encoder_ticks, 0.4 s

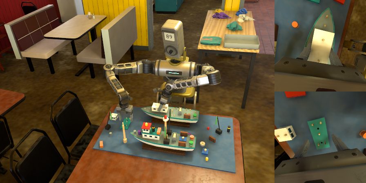R joints 101 65 -113 110 -90 77 -135, 406 -304 53, 0 0 -100, 2 100 0, 76. L joints 113 14 -108 118 -79 49 10, 303 -68 123, 0 -35 -94, -100 0 0, 56. Torso joints 314. Base. Camera 1723 229 1212, -80 -26 -55, -27 96 -6
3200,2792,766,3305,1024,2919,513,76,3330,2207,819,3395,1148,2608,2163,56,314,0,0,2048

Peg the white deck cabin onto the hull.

3200,2790,766,3302,1025,2919,511,76,3324,2201,811,3391,1139,2607,2165,46,313,0,0,2048
